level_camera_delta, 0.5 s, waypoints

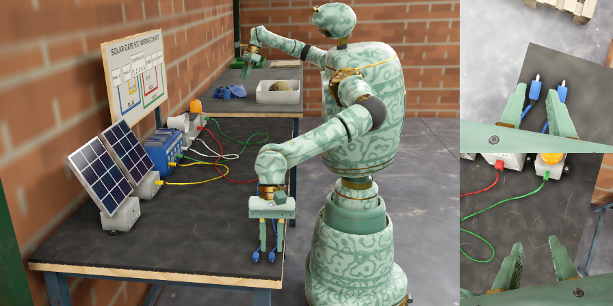R 53 384 2000, -38 92 -12, -31 0 95, 34. L 80 589 869, -4 94 -34, -100 -1 10, 28. Base. Camera 1465, -1 36 93, 100 4 0

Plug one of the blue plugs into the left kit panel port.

R500500500 L500520500500500500500 B500500500
